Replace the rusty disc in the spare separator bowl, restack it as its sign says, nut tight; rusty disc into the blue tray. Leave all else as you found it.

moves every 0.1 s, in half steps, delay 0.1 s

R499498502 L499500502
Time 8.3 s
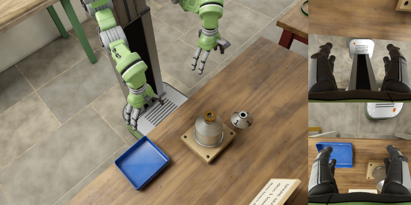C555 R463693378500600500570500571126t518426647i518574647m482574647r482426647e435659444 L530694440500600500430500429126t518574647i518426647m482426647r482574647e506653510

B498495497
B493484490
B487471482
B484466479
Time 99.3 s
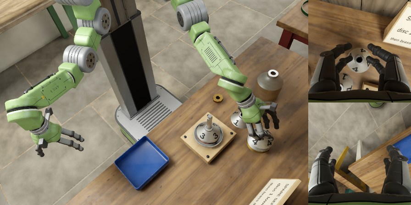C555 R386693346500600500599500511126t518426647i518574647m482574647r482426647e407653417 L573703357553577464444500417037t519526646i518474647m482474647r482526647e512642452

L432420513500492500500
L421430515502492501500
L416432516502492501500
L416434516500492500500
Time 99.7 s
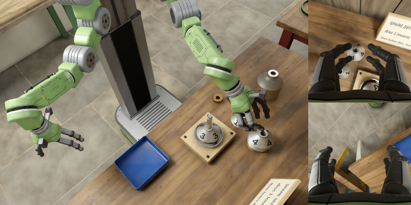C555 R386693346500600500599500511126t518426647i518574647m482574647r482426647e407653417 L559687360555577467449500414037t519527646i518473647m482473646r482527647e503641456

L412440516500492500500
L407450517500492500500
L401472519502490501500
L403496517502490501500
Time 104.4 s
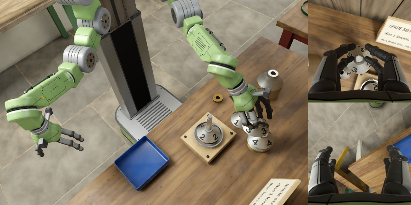C555 R386693346500600500599500511126t518426647i518574647m482574647r482426647e407653417 L569692358554577466446501416020t519520646i518483645m482478646r482521646e510640452

L535578497
L512568502
L499548502498502499500
L497528503
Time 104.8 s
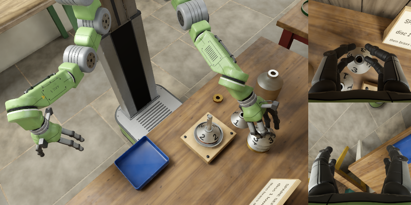C555 R386693346500600500599500511126t518426647i518574647m482574647r482426647e407653417 L574706357553577465444501417020t519520646i518483645m482478646r482521646e513642450

L499510504
hold
hold
hold
hold
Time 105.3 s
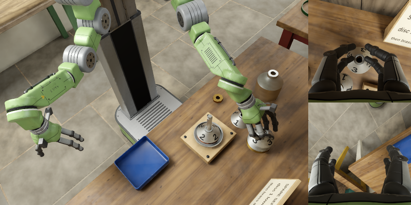C555 R386693346500600500599500511126t518426647i518574647m482574647r482426647e407653417 L574707357553577464444500417020t519520646i518483645m482478646r482521646e513643450

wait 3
L499498504i500499500m500504499r500496499
L499496504t500503501i500495501m500500499r500500499
Lt500506501i500491502m500496501r500504501
L501492503t500507501i500491502m500495501r500506501
L499474504
L494452504i500497500
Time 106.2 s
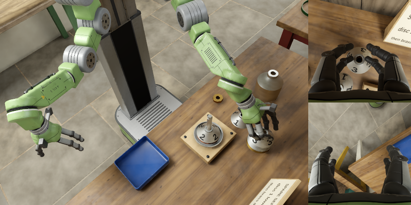C555 R386693346500600500599500511126t518426647i518574647m482574647r482426647e407653417 L574706357553577464444500417034t519525647i518475647m482475647r482525647e513642451

L474432508500496500500m500499500
L452422511500492500500
L430426514500492500500
L417430514500492500500
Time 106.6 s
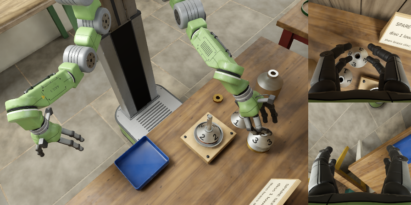C555 R386693346500600500599500511126t518426647i518574647m482574647r482426647e407653417 L567692358554577466447500415037t519527647i518474647m482473647r482527647e507641454

L412436516500492500500
L412438516500492500500
L407448517502492501500
L403460517502492501500
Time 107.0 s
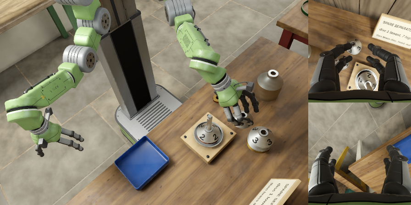C555 R386693346500600500599500511126t518426647i518574647m482574647r482426647e407653417 L548679361556576468451500413037t519527647i518473647m482473647r482527647e498640457

L401482519500492500500
L407506519500492500500
L432534513502492501500
L461556508
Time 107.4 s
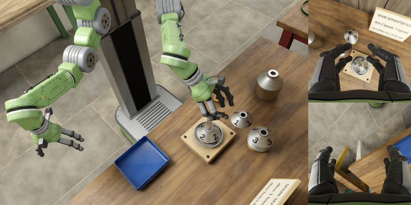C555 R386693346500600500599500511126t518426647i518574647m482574647r482426647e407653417 L528677364558576471456500410037t519527647i518473647m482473647r482527647e490641459

L484572505
L496582505
L501590504
L501592504
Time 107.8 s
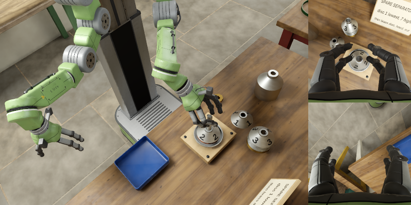C555 R386693346500600500599500511126t518426647i518574647m482574647r482426647e407653417 L525693365558577473457501410037t519527647i518473647m482473647r482527647e489648459

L499574504
L499548504497500501500
L499522502
L501506503
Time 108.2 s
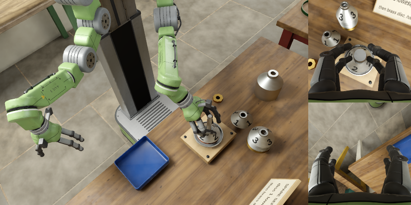C555 R386693346500600500599500511126t518426647i518574647m482574647r482426647e407653417 L525707365558577473458500409037t519527647i518473647m482473647r482527647e489651459

hold
hold
hold
hold
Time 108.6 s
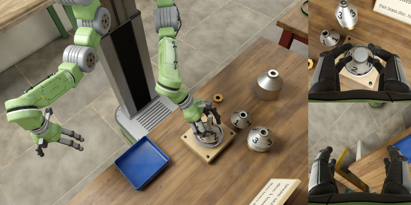C555 R386693346500600500599500511126t518426647i518574647m482574647r482426647e407653417 L525708365558577472457500410037t519527647i518473647m482473647r482527647e489651459

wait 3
Lt500494500i500506500m500506500r500494500
L501500503t500489500i500511500m500512500r500488500
Lt500497499i500504499m500504499r500496499
Lt500497498i500506498m500508497r500493497
Lr500493497
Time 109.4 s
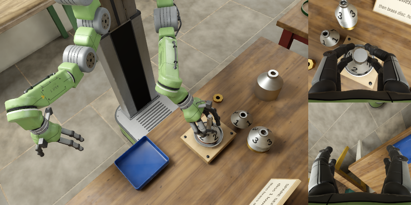C555 R386693346500600500599500511126t518426647i518574647m482574647r482426647e407653417 L525708365558577472457500410022t519520645i518481645m482477647r482523646e489651459

hold
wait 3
L501500504
L501494504
L499484504
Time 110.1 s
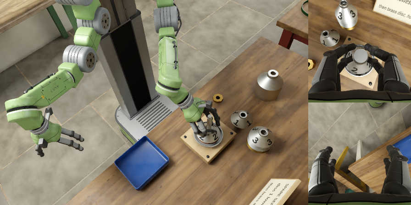C555 R386693346500600500599500511126t518426647i518574647m482574647r482426647e407653417 L525707365558577472457500410019t519519645i518483645m482479646r482521646e489651459

L499458502
L499434504
L501414504
L499404502
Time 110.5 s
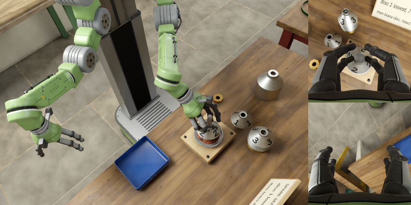C555 R386693346500600500599500511126t518426647i518574647m482574647r482426647e407653417 L525695365558577472457499410019t519519645i518483645m482479646r482521646e489648460

L499400502
L506402502
L528416499503502499500
L557434494501504498500
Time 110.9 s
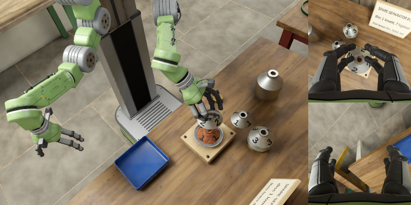C555 R386693346500600500599500511126t518426647i518574647m482574647r482426647e407653417 L528675364558577472457500410019t519519645i518484645m482479646r482521646e490640458

L586472489500506500500
L604508487500508500500
L606534488500508500500
L601548488498508499500
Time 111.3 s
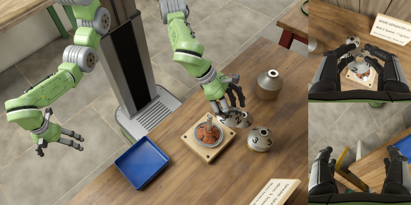C555 R386693346500600500599500511126t518426647i518574647m482574647r482426647e407653417 L548675361556577470452501412019t519519645i518484645m482479646r482521646e499639456

L595554488498510499500
L592558490498510499500
L586566489498508499500
L575576492498508499500
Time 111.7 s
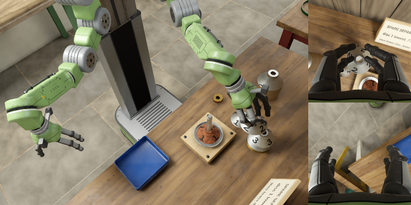C555 R386693346500600500599500511126t518426647i518574647m482574647r482426647e407653417 L567688358554577467447501415019t519519645i518484645m482479646r482521646e509640453

L548578495498508499500
L521574501
L503556503
L499536504
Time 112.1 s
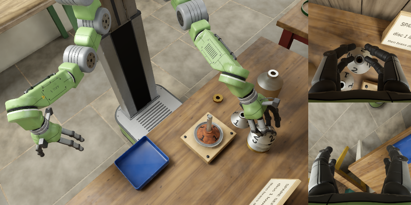C555 R386693346500600500599500511126t518426647i518574647m482574647r482426647e407653417 L574703357553577465444501417019t519519645i518484645m482479646r482521646e513643451

L499514502
L499506504
hold
hold
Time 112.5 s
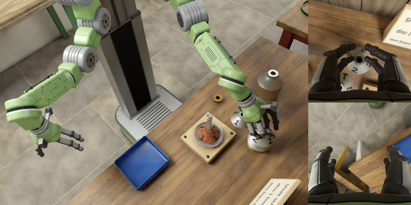C555 R386693346500600500599500511126t518426647i518574647m482574647r482426647e407653417 L574705357553576464444500417019t519519645i518484645m482479646r482521646e513644451

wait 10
Li500499500m500505499r500495499
L499496504t500503501i500496501m500501500r500499499
Lt500507501i500492501m500497500r500504500
L501492503t500508502i500491502m500495501r500506501
L499474502i500493501m500495500
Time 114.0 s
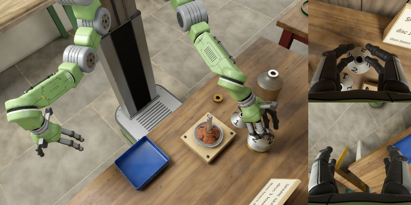C555 R386693346500600500599500511126t518426647i518574647m482574647r482426647e407653417 L574705357553577464444500417031t519525646i518477646m482476646r482524646e513644451

L494452504
L472432507500496500500r500501500
L447424511500492500500
L425426514500492500500
